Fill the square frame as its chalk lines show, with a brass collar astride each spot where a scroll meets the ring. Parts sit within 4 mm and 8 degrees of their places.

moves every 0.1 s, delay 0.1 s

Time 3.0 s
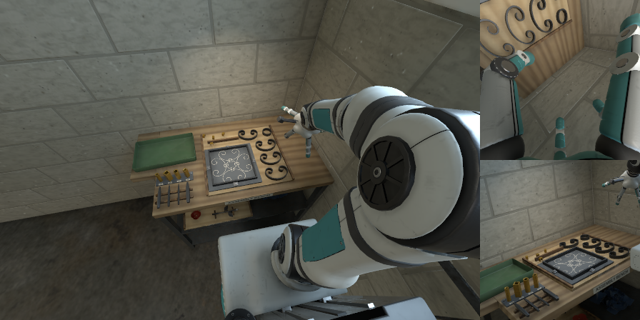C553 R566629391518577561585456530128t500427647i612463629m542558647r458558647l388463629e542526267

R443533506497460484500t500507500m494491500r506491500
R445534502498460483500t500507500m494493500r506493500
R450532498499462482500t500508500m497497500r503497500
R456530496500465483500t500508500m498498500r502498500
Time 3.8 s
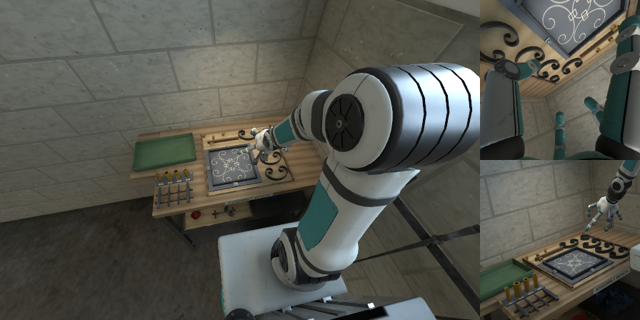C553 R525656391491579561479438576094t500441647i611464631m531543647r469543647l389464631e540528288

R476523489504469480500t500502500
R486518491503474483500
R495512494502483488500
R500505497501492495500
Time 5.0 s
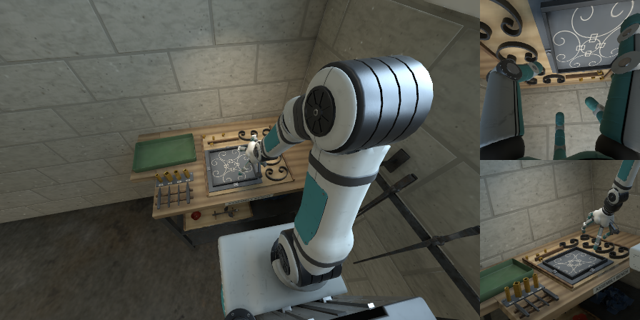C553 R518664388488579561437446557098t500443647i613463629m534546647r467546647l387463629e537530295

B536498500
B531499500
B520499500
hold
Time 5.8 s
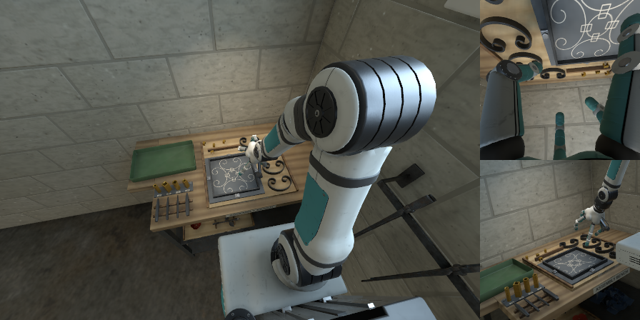C553 R518664387488579561437447557098t500443647i613463629m534546647r467546647l387463629e537530295

hold
hold
hold
R511504496496503500500t500501500
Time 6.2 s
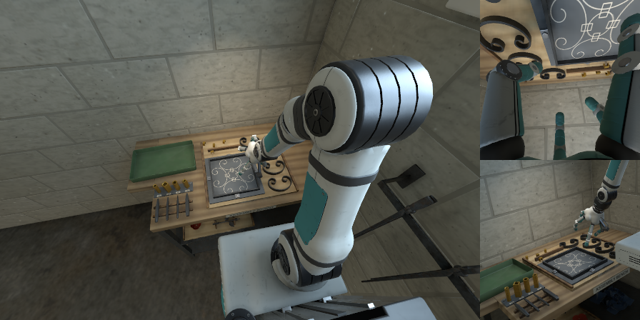C553 R518664387488579560437447557098t500443647i613463629m534546647r467546647l387463629e537530295

R523510493491507500500
R533515489486510500500
R539519485483512500500
R542522480482514500500
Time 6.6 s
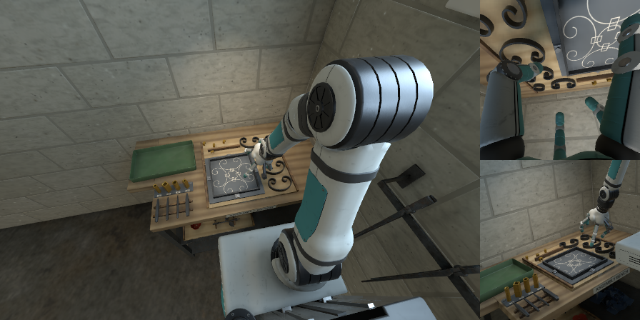C553 R530671382495589546446459574097t500444647i613463629m534546647r467546647l387463629e539531298

R542524478482514501500
R540526475482514501500
R537528474482514501500
R534528473483513501500
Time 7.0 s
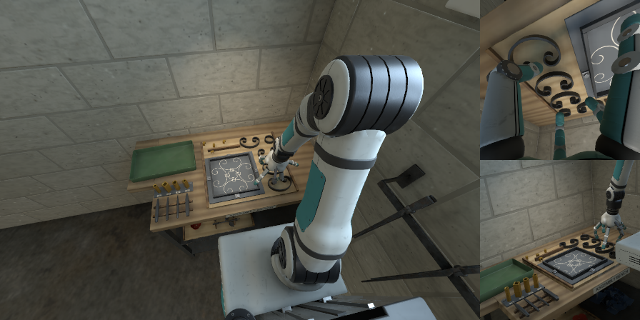C553 R546682372500598522464480591097t500444647i613463629m534546647r466546647l387463629e544534306

R529527473484512501500
R523523476487510501500
R516517481490508501500
R509508490
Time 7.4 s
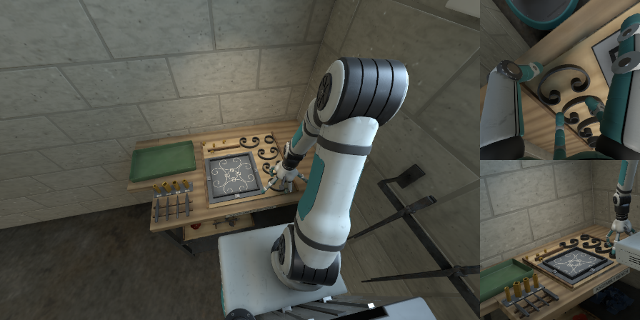C553 R556693361500600502479498598097t500444647i613463629m534546647r466546647l387463629e549539315

R503502496498502500500
hold
hold
hold
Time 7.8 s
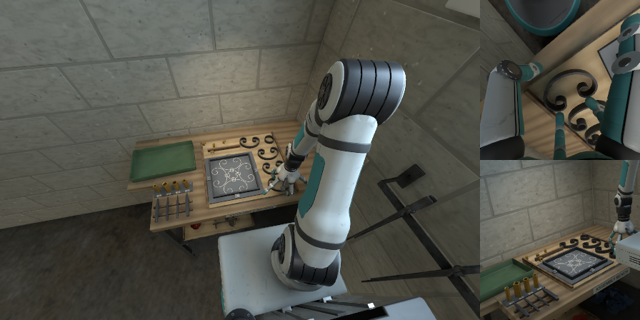C553 R557693360500600500480500598097t500444647i613463629m534546647r466546647l387463629e550540316

hold
hold
R501499498
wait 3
R500508499
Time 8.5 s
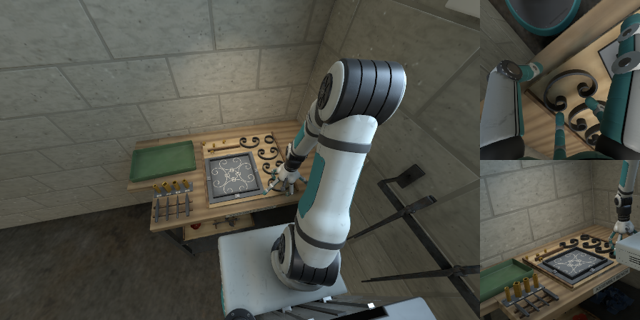C553 R557693360500600500480500598097t500444647i613463629m534546647r466546647l387463629e550539316

R500516499
R500519499
R500517499
R500510499
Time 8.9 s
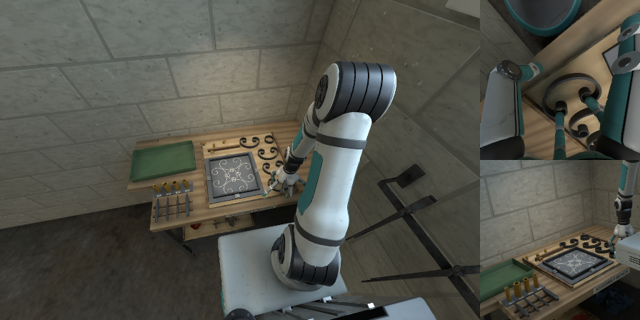C553 R557700360500600500480500598097t500444647i613463629m534546647r466546647l387463629e551544322

hold
R501499499
Rt500502500m499499500r501499500
Rt500505500m497496500r503496500
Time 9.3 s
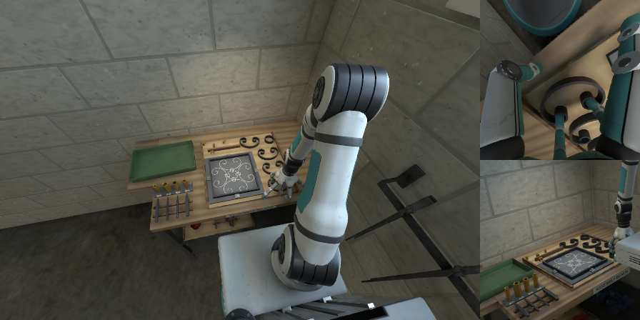C553 R557702360500600500480500598097t500444647i613463629m534546647r467546647l387463629e551544323

Rt500505500
Rt500505500m497496500r503496500
Rt500505500m497496500r503496500
Rt500505500m500500499r501499500
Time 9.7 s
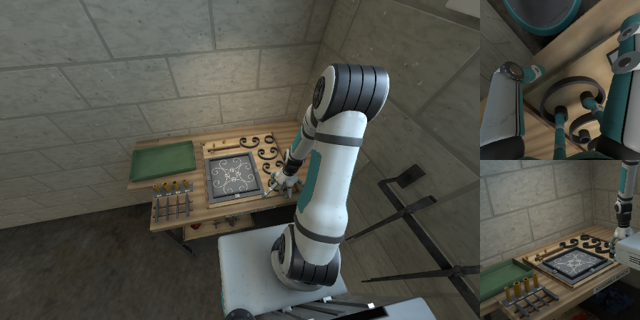C553 R557702360500600500480500598087t500450647i613463629m531542647r469542647l387463629e551544323

Rt500506500
Rt500506500m500501500
Rt500506499
Rt500506499
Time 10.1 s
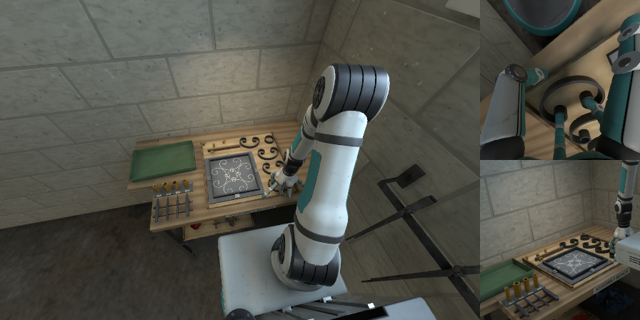C553 R557702360500600500480500598082t500457647i613463629m531542647r470541647l387463629e551544323

Rt500505500
Rt500504501
Rt500504501
Rt500505500
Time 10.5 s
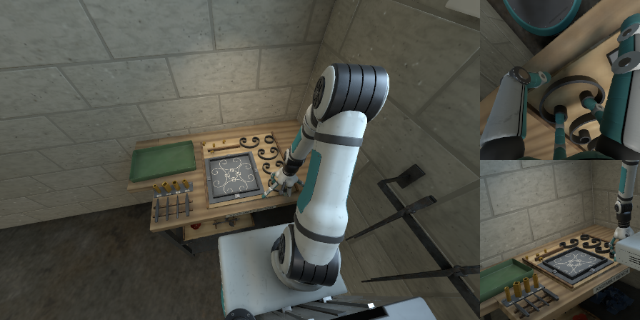C553 R557702360500600500480500598078t500463647i613463629m531542647r470541647l387463629e551544323

Rt500506500
Rt500506500
Rt500506500
Rt500506500
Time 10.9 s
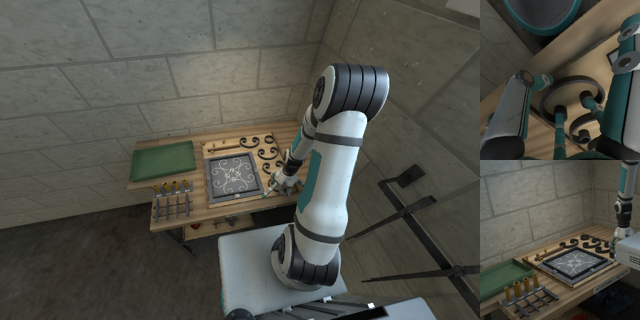C553 R557702360500600500480500598073t500470647i613463629m531542647r470541647l387463629e551544323

Rt500506500
Rt500506500
Rt500502499r501499499
Rt500507496i498501502m496494499r505493499l502501502
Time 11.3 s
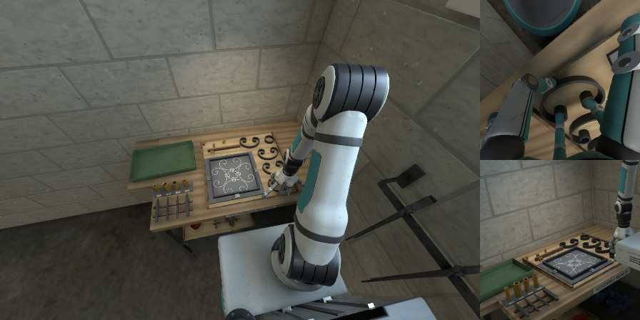C553 R557702360500600500480500598069t500476647i613463629m531543647r470542647l387463629e551544323

Rt500512493i495502504m492488497r509488497l505502504
Rt500516491i494502505m489485496r511485496l506502505
Ri494502505l506502505
Ri494502505l506502505
Ri494502505l506502505
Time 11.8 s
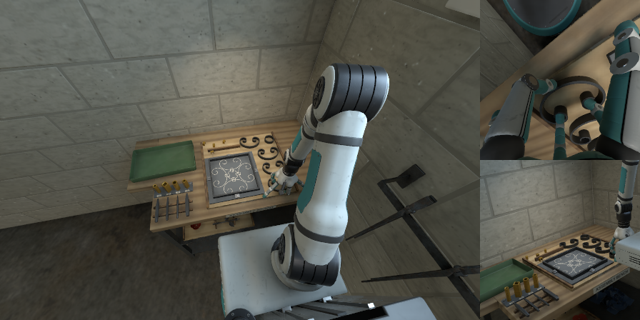C553 R557702360500600500480500598066t500478646i606466635m530541646r471540646l394466635e551544323

Ri494502504l506502504
Ri494502504l506502504
Ri493502504l507502504
Ri493502504l507502504
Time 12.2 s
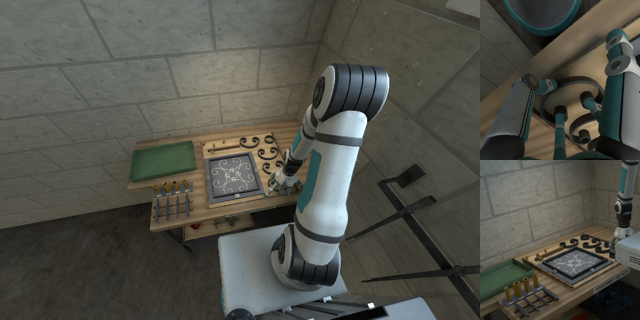C553 R557702360500600500480500598066t500478646i599468640m530541646r471540646l401468640e551544323

Ri493502504l507502504
Ri494502503l506502503
hold
hold
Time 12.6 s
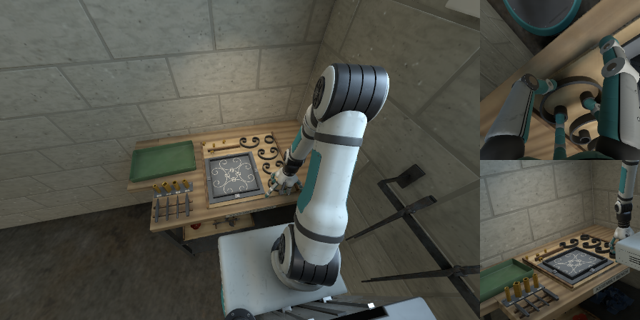C553 R557702360500600500480500598066t500478646i590471644m530541646r471540646l410471644e551544323

hold
R500493499
R500488499
R500483499
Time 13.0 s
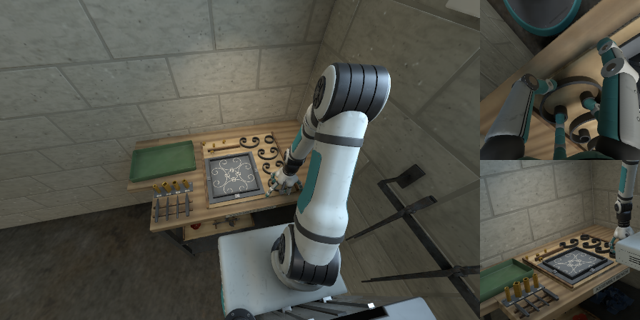C553 R557700360500600500480500598066t500478646i590471645m530541646r471540647l410471645e551544322

R499479500500499500500t500514493m489487496
R491477502500494500500
R480478504500488500500
R465484507500480500500
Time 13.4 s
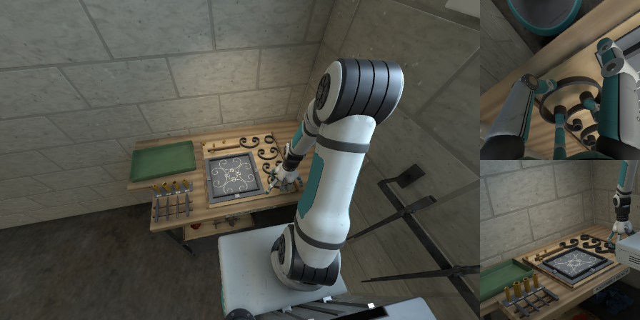C553 R553691361500600500472500596066t500478646i590471645m529542646r470540647l410471645e547538314

R453490510500474500500
R448495511500470500500
R447497512500468501500
R447498512500466501500
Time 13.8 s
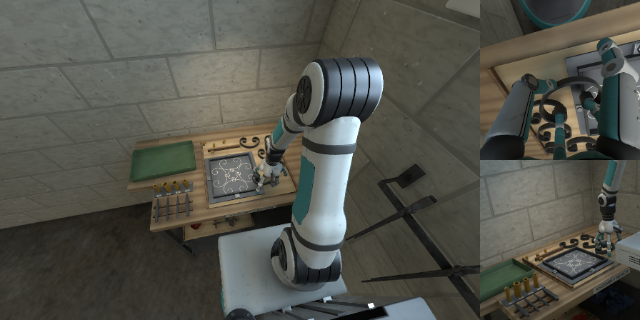C553 R532689366501600499435501576066t500478646i590471645m529542646r470540647l410471645e537538314

R447499512501465501500
R447499512501464501500
R447499512500464501500
R448498512500466501500
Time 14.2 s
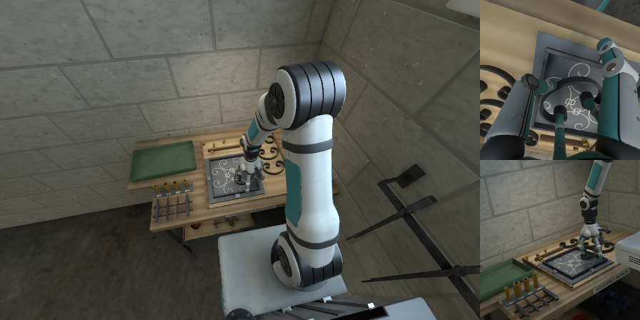C553 R511689371501600500408501538066t500478646i590471645m529542646r470540647l410471645e529541316

R448499511500468501500m491486497r512487496
R449499511500471501500
R453501511500475501500
R467506508500483501500
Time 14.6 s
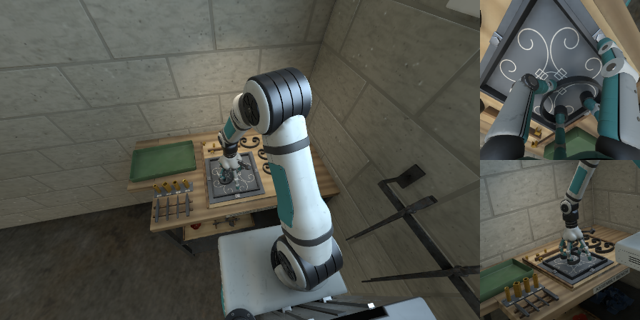C553 R489689376501600500400501493066t500478646i590471645m530541646r471540646l410471645e519545319

R481511504500490501500
R493507501
R499501500t500513494m489487496r510486496
R501498499
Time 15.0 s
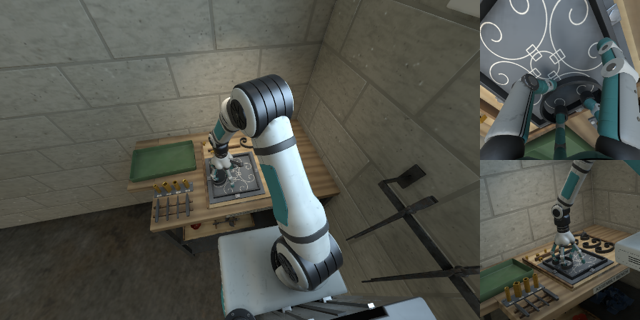C553 R481693378501600500402501480066t500478646i590471645m530541646r471540646l410471645e513550322

hold
R501499499500500501500
R501500501500499502500
R502502502500499503500
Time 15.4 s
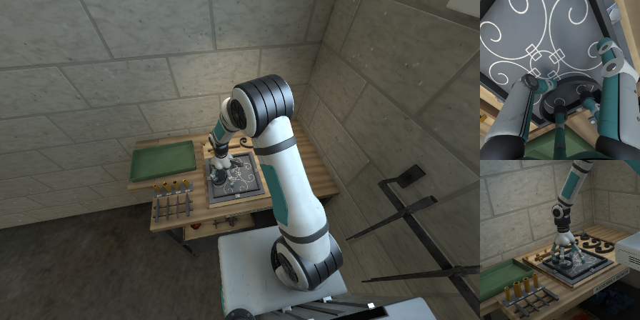C553 R481693378500600500402500480066t500477646i590471645m530541646r471540646l410471645e513550322

R502503501
R501504500
R500506499
R501507499
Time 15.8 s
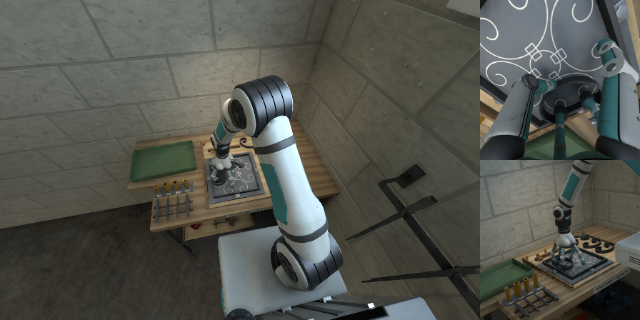C553 R481695379498600500402498479066t500477646i590471645m530541646r471540646l410471645e513551324

R501507499
R501505500
R501504500
R501503499
